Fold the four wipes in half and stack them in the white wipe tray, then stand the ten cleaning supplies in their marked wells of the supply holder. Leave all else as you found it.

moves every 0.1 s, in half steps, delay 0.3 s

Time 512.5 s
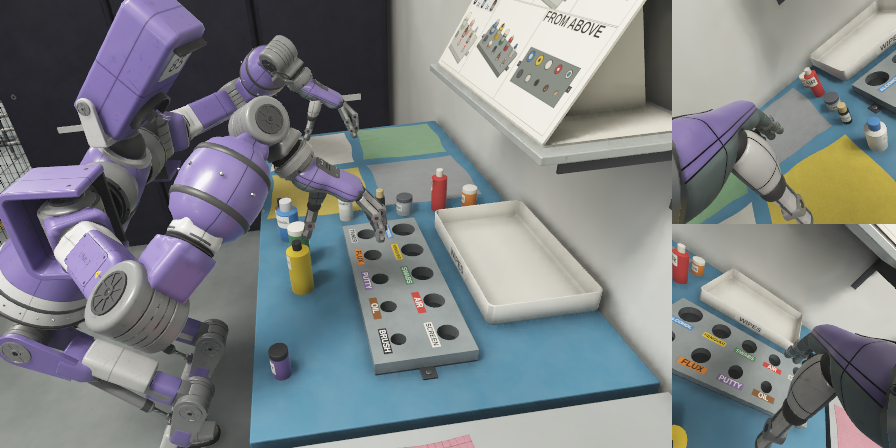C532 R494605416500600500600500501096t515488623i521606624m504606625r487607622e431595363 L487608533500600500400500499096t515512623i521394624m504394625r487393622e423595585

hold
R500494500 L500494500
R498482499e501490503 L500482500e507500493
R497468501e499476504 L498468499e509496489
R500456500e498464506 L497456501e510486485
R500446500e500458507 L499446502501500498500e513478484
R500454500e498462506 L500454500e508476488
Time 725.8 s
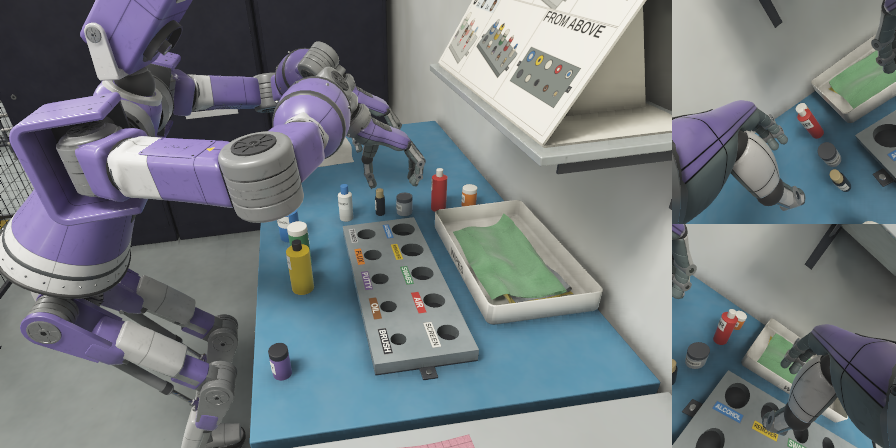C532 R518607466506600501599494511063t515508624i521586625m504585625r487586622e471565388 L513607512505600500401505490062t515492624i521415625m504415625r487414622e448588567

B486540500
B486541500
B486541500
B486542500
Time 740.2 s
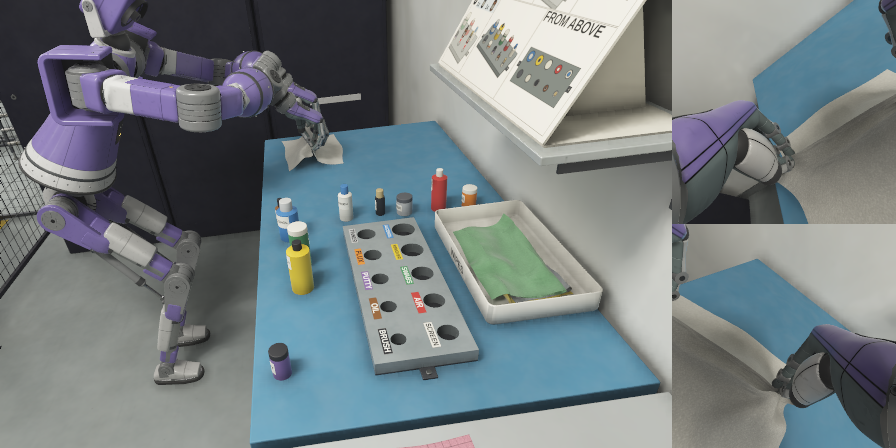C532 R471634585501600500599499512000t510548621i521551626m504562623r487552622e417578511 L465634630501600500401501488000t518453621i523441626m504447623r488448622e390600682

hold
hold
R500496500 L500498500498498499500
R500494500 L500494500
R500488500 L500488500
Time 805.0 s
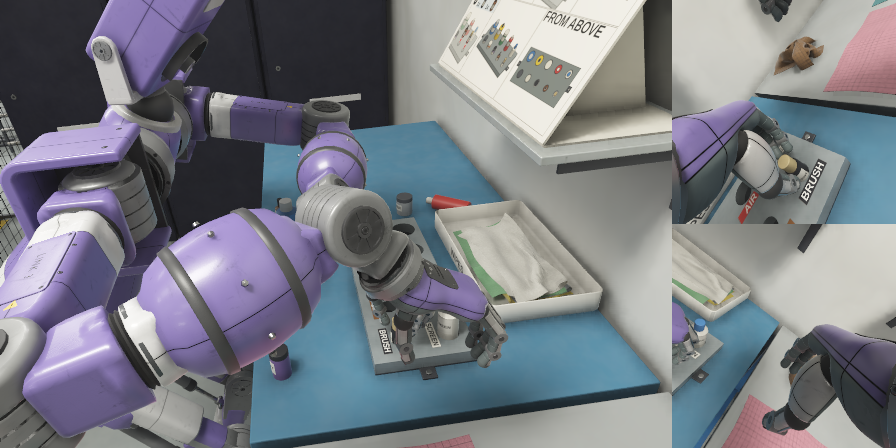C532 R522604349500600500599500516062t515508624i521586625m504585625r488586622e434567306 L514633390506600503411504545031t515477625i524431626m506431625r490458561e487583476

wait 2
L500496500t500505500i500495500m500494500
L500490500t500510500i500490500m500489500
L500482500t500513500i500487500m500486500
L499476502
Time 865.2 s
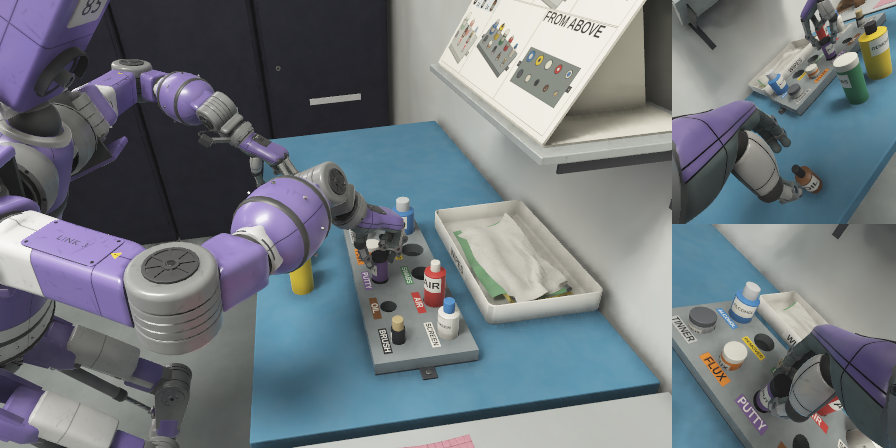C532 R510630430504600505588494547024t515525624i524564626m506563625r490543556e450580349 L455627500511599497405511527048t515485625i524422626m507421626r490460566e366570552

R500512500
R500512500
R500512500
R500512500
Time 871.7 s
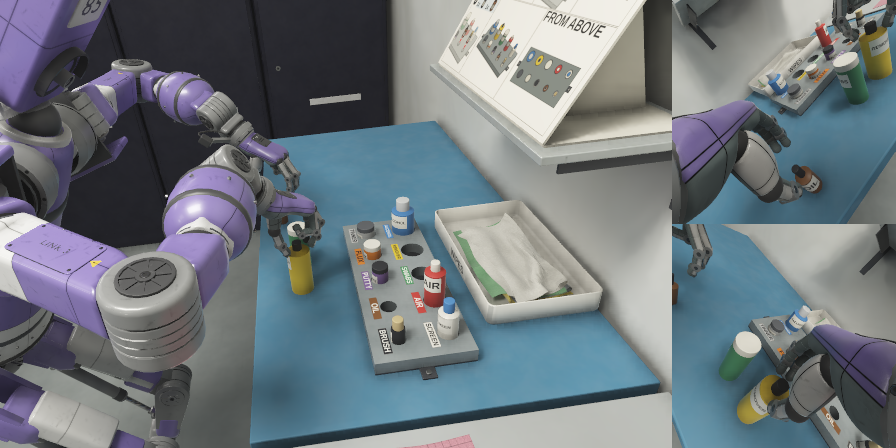C532 R472622434504600503580495559033t515523625i524571625m507570626r490541566e447578342 L455627500511599497405511527048t515485625i524422626m507421626r490460566e366570552

Rt500503500i500496501m500494500
Rt500501499i500496500m500494499
Ri500495500m500493499
Ri500493499m500493499
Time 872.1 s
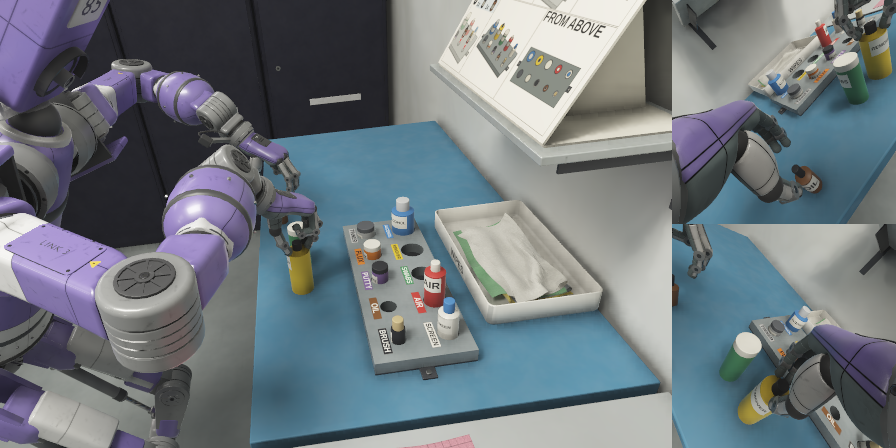C532 R472622434504600504580495559024t515527625i524566625m507564626r490541566e447578342 L455627500511599497405511527048t515485625i524422626m507421626r490460566e366570552

R500504500
Ri500495500m500494500
Ri500496500m499494499
Ri500496500m499494499
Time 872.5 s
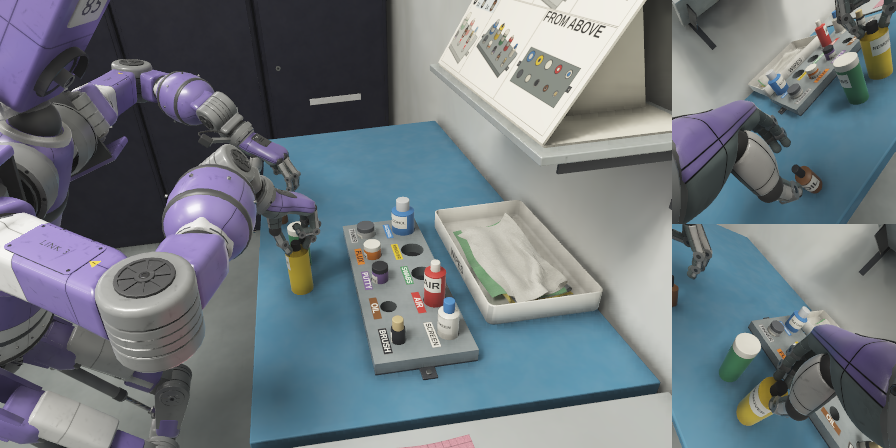C532 R472622434504600504580494559018t515527624i524560625m507559626r490541566e447578342 L455627500511599497405511527048t515485625i524422626m507421626r490460566e366570552

Ri500495500
Rt500503500i500498500m500498499
Rt501510498i499498499m500496498r500500499
Rt501516497i498497498m500494497r500500497
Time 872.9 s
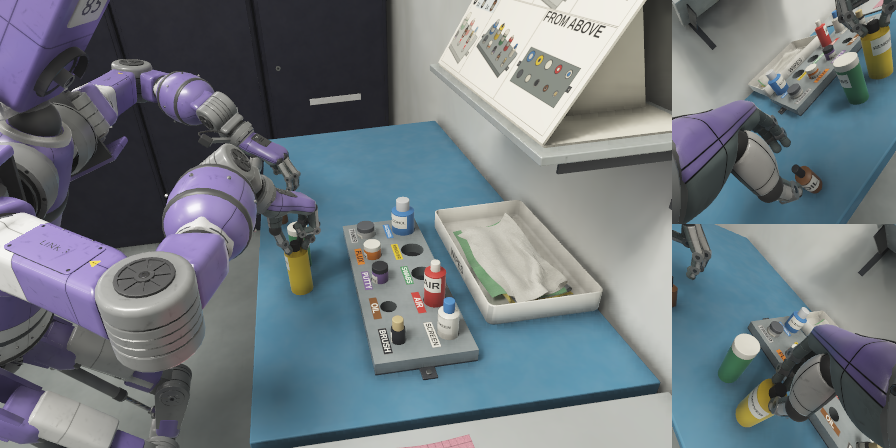C532 R472622435505600504580494559015t515525624i524555625m506555626r490541566e447578342 L455627500511599497405511527048t515485625i524422626m507421626r490460566e366570552

Rt502519495i498494497m499492496
R498504499t501515496i498491496r500500497
Rt502515496i497488496m499493498r500500497
R500502500i497488495m500494498e502490501
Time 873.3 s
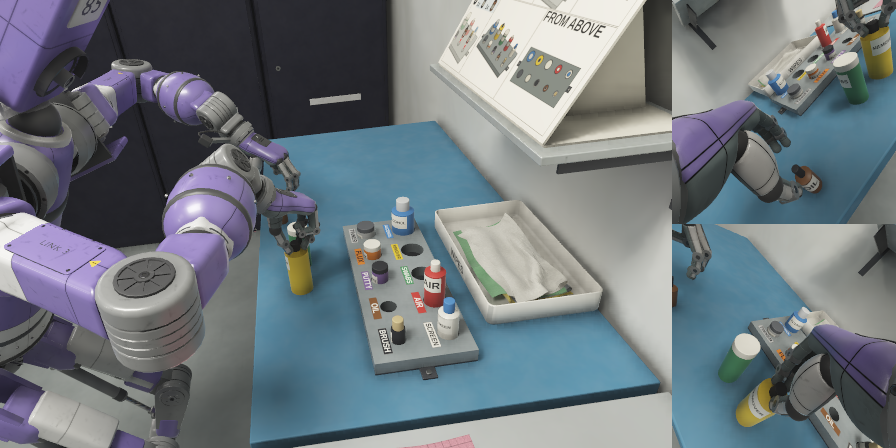C532 R472622434505600504580494559011t515528624i524555626m506553625r490541565e447578342 L455627500511599497405511527048t515485625i524422626m507421626r490460566e366570552

R500500500m500495498r500500497e502490501
Re500498500
Rm500497499r500501497
hold
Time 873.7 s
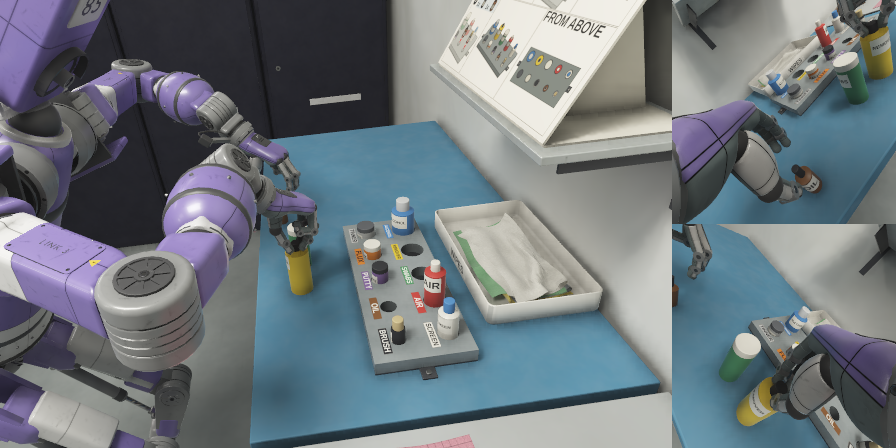C532 R472622434504600504580495559008t515529624i524555626m505551624r490541561e447577342 L455627500511599497405511527048t515485625i524422626m507421626r490460566e366570552

hold
R500498500t501516496r500501498
R500496500
R500492500
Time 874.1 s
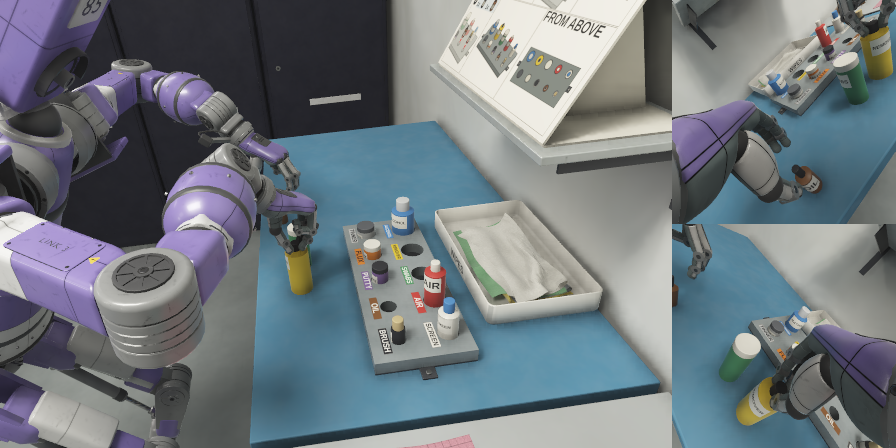C532 R472622434504600504580495559008t515529624i524555625m506550624r490541558e447577342 L455627500511599497405511527048t515485625i524422626m507421626r490460566e366570552

R500486500
R500480500
R500478500
R500476500
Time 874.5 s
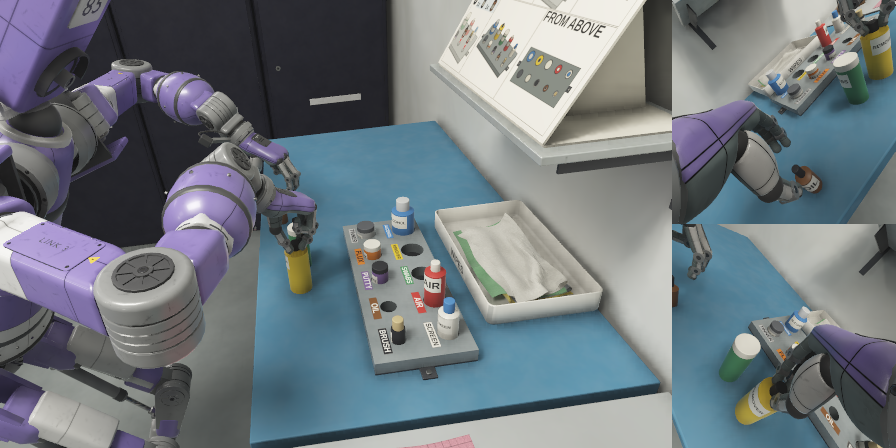C532 R472621434504600504580495559008t515529625i524555625m506551625r490542556e447577342 L455627500511599497405511527048t515485625i524422626m507421626r490460566e366570552

R502474501
R506468502
R515464503500502500500
R527464503
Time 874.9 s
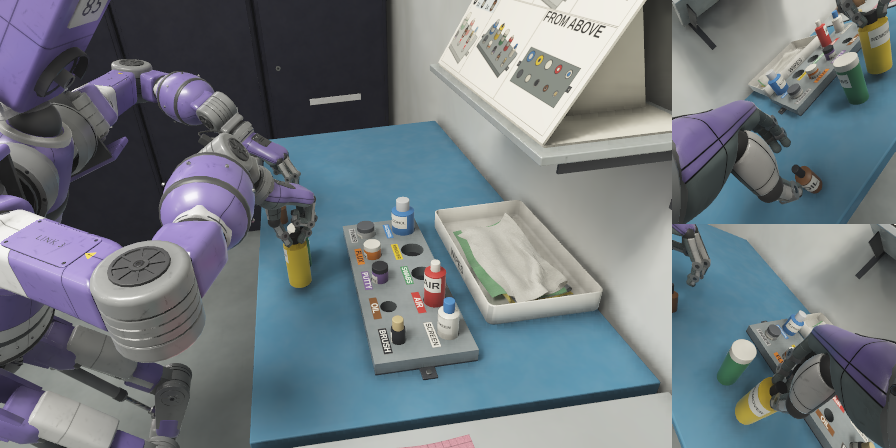C532 R472617434504600504580495559008t515529625i524555625m506551625r490542556e448574342 L455627500511599497405511527048t515485625i524422626m507421626r490460566e366570552

R534464506500502500500
R543468507
R545474508500502500500
R545484508500502500500
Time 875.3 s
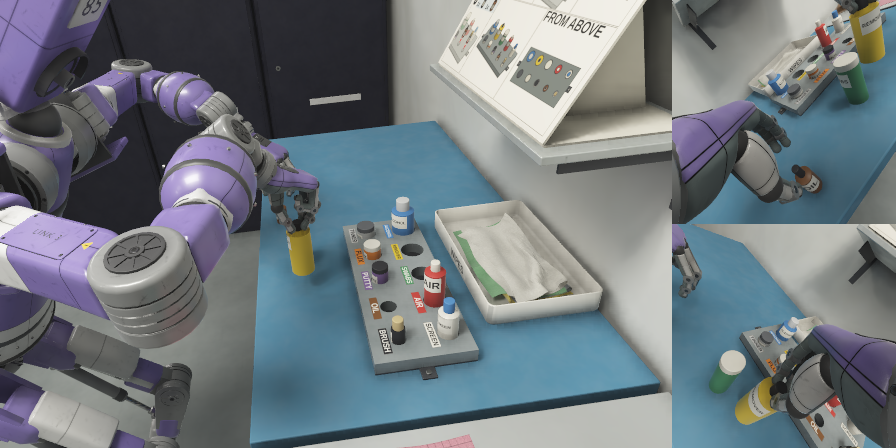C532 R475610435504600503581495559008t515529625i524555625m506551625r490542556e448571343 L455627500511599497405511527048t515485625i524422626m507421626r490460566e366570552

R547490509
R547494509501502498500
R547494512
R547494512500502500500
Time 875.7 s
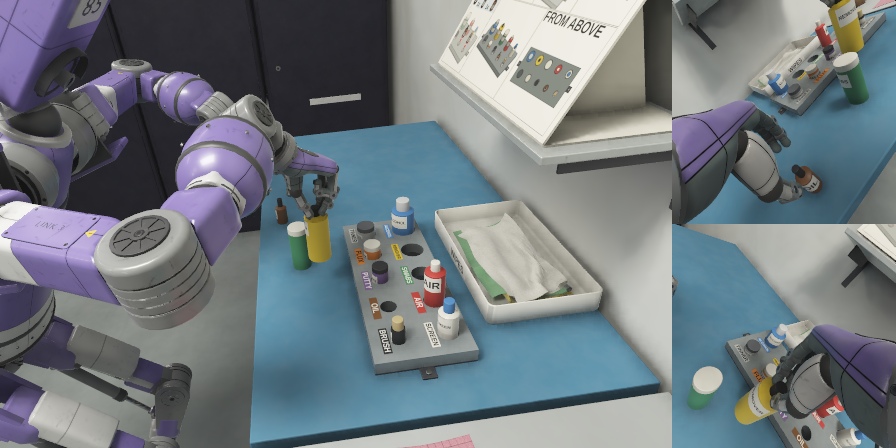C532 R484604437504600503582495558008t515529625i524555625m506551625r490542556e450568346 L455627500511599497405511527048t515485625i524422626m507421626r490460566e366570552

R551494514500502500500
R552496513
R551496514499502497500t502516495m500498499r500501500
R551496514
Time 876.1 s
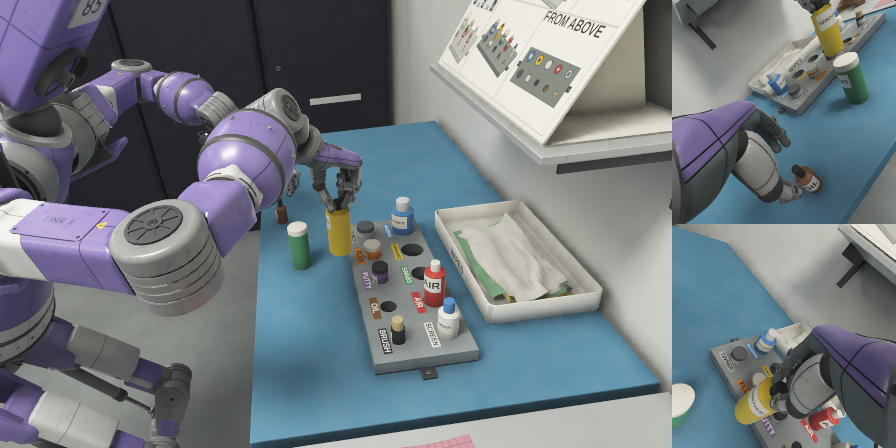C532 R494603439504600503582495557008t514529625i524555625m506551625r490542556e452568351 L455627500511599497405511527048t515485625i524422626m507421626r490460566e366570552

R549498516501504498500
R551500517
R552502520500504500500
R552502523
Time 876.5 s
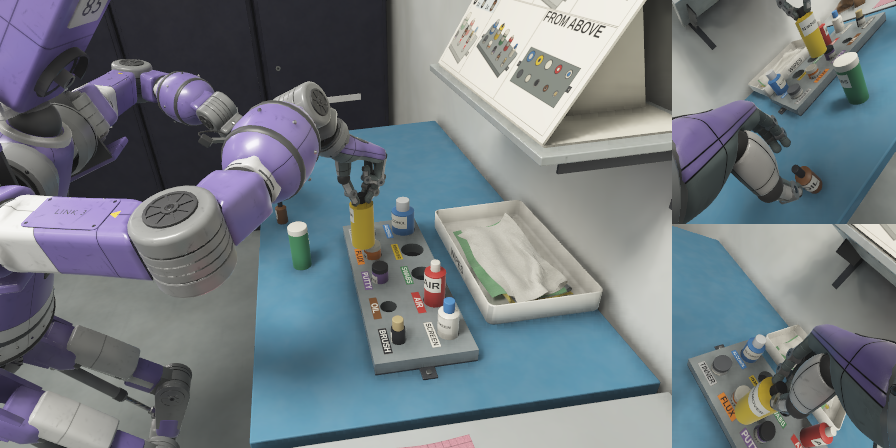C532 R505603442504600503583495556008t515530624i524555625m506551625r490543556e454568358 L455627500511599497405511527048t515485625i524422626m507421626r490460566e366570552

R552504523
R549506523501504498500
R543508522
R532510517
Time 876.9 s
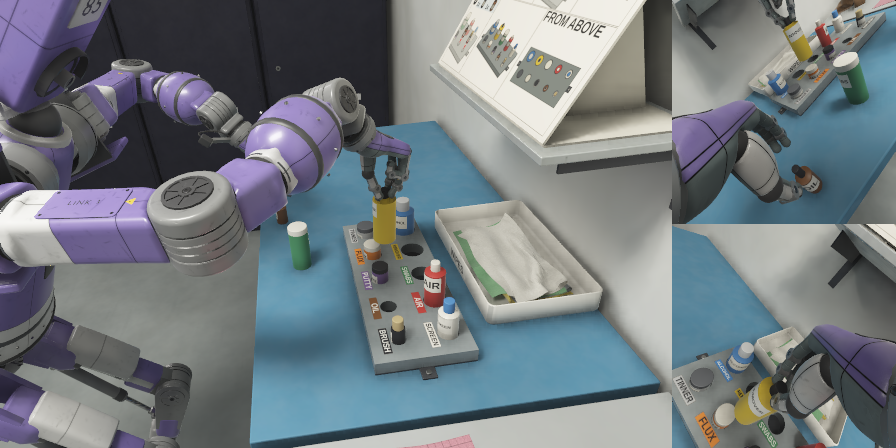C532 R515603446504600503584495554008t515530624i524555625m506551625r490543556e456567367 L455627500511599497405511527048t515485625i524422626m507421626r490460566e366570552

R521510512
R514514507
R510518507
R507522504
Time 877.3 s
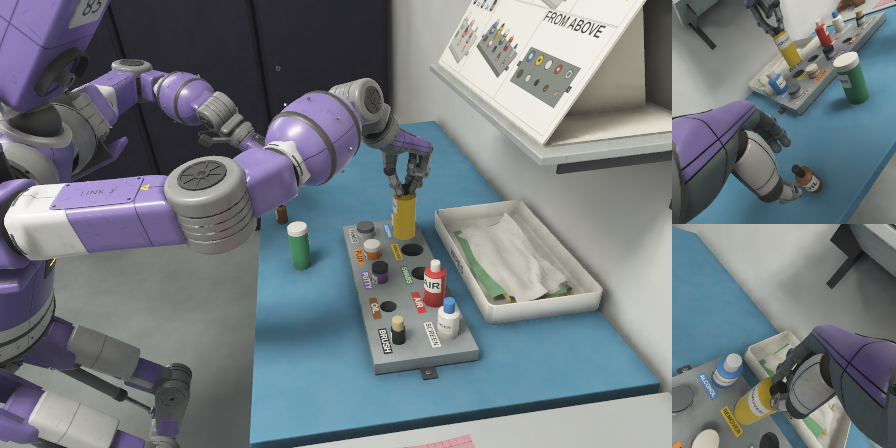C532 R525605451504600503585495552008t515530624i524555625m506551625r490543556e457568377 L455627500511599497405511527048t515485625i524422626m507421626r490460566e366570552

R505522503
R503520502
R502516501
R500510500
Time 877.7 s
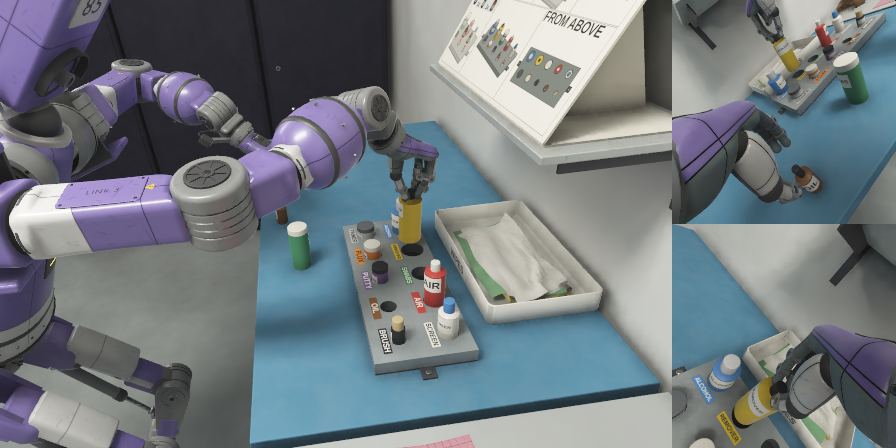C532 R528609452504600503585495552008t515530624i524555625m506551625r490543556e457570381 L455627500511599497405511527048t515485625i524422626m507421626r490460566e366570552

R500506500
hold
hold
hold
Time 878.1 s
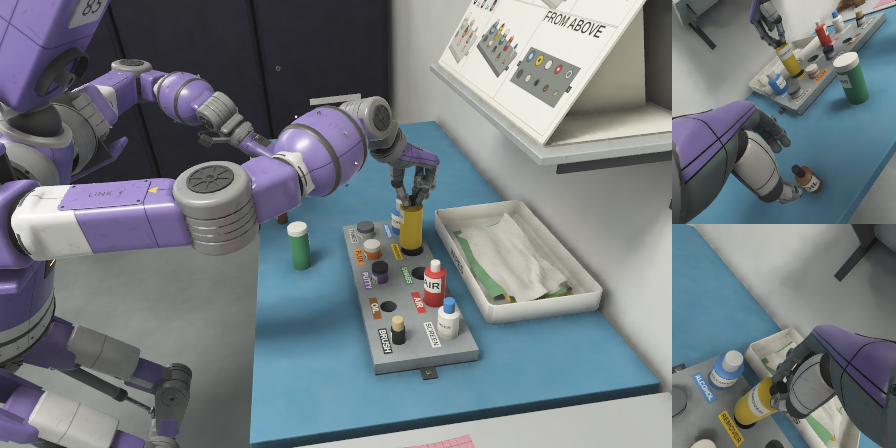C532 R528612452505600503585494552008t515530624i524555625m506551625r490543556e457571381 L455627500511599497405511527048t515485625i524422626m507421626r490460566e366570552

R501502498497502501500i497487495m500498499
R501506498496502499500
R501508498494500498500
R500510500
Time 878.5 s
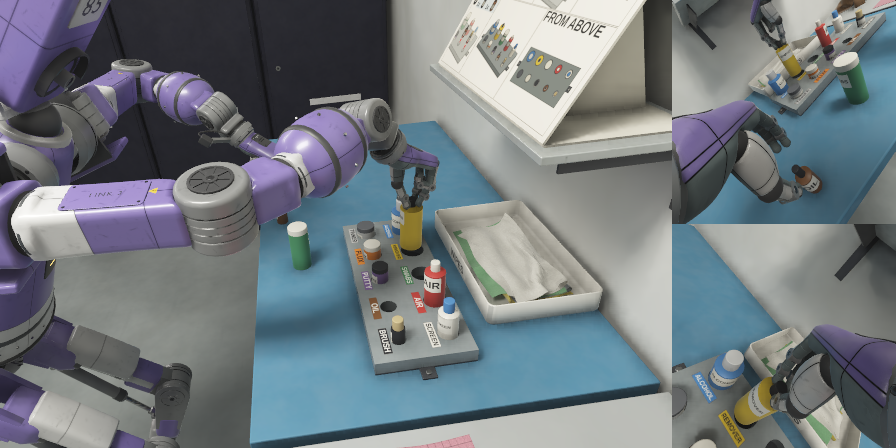C532 R528613453505600503585494552008t515530624i524555625m506551625r490543556e457572381 L455627500511599497405511527048t515485625i524422626m507421626r490460566e366570552

R500510500
R500512500
R500510500
R500510500
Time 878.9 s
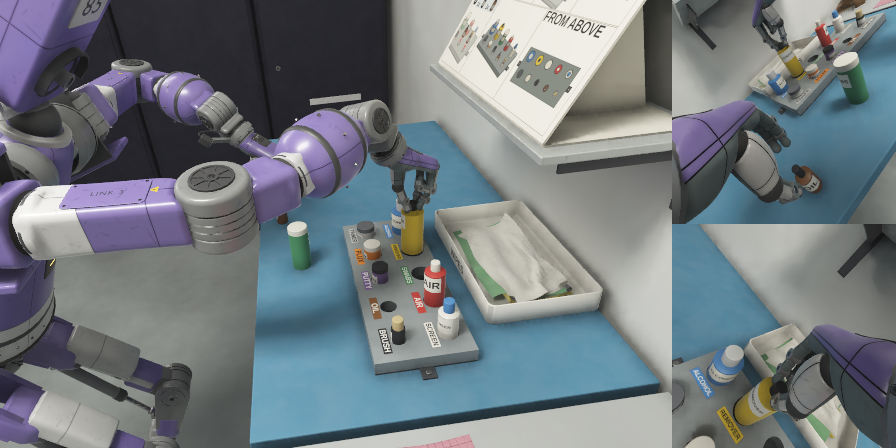C532 R528615452505600500585496552008t515530624i524555626m506552625r490543556e457572382 L455627500511599497405511527048t515485625i524422626m507421626r490460566e366570552

R500510500
R500510500
R500510500
R500510500
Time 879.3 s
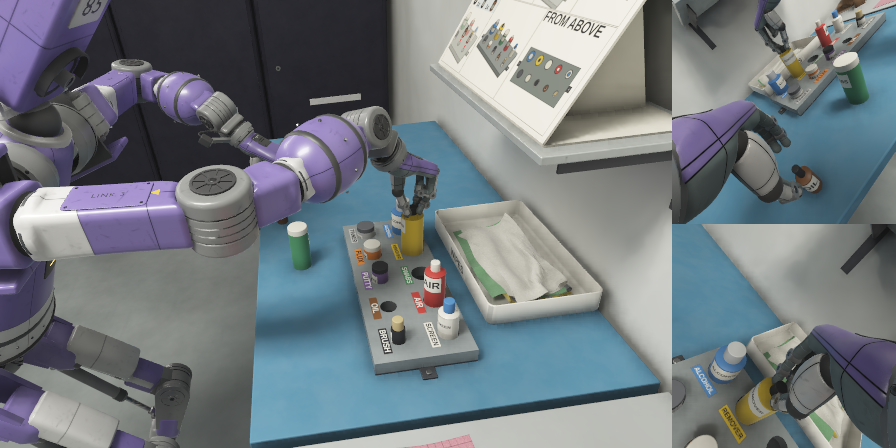C532 R528617452505600500585496552008t515530624i524555626m506552625r490543556e456573382 L455627500511599497405511527048t515485625i524422626m507421626r490460566e366570552

R500512500
R500512500m500499500
R500510500
R500500500
